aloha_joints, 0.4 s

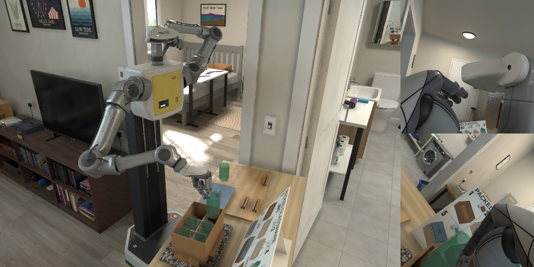R joints 13 50 -21 120 29 -52 13, 635 -319 210, 38 -5 -92, 81 49 31, 0, tips 17 43 134, 18 55 136, 7 49 68, -12 47 60. L joints 54 120 74 139 -43 71 -53, 53 91 679, 36 -80 -48, -88 -11 -47, 104, tips 9 10 133, 25 -112 135, 6 -113 135, -11 -113 131. Torso joints 922. Camera 1196 -1059 904, -57 71 -41, 78 63 0
[0.937, 2.093, 1.290, 2.423, -0.757, 1.243, -0.917, 1.00, 0.009, 0.010, 0.133, 0.025, -0.112, 0.135, 0.006, -0.113, 0.135, -0.011, -0.113, 0.131, 0.230, 0.874, -0.374, 2.087, 0.513, -0.909, 0.220, 0.00, 0.017, 0.043, 0.134, 0.018, 0.055, 0.136, 0.007, 0.049, 0.068, -0.012, 0.047, 0.060, 0.922]

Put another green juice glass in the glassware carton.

[0.937, 2.092, 1.290, 2.423, -0.756, 1.244, -0.916, 1.00, 0.009, 0.010, 0.133, 0.025, -0.112, 0.135, 0.006, -0.113, 0.135, -0.011, -0.113, 0.131, 0.181, 0.808, -0.407, 1.993, 0.446, -0.804, 0.176, 0.00, 0.021, 0.075, 0.119, 0.024, 0.025, 0.119, 0.007, 0.048, 0.068, -0.012, 0.047, 0.060, 0.922]
